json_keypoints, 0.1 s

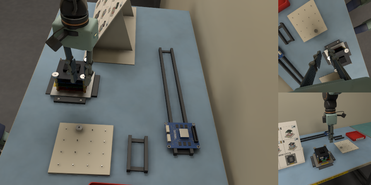R 464 55 130, 0 0 -100, -98 21 0, 28. Base. Camera 585 -499 675, 6 68 -73, 100 1 9
{"arm": {"points": [463.7, 55.4, 249.9, 487.8, 49.9, 130.0, 440.5, 59.9, 129.8]}, "base": [0.0, 0.0, 0.000]}

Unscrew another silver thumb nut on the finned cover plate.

{"arm": {"points": [462.7, 73.8, 249.9, 482.8, 59.1, 130.0, 442.7, 87.2, 129.8]}, "base": [0.0, 0.1, 0.000]}
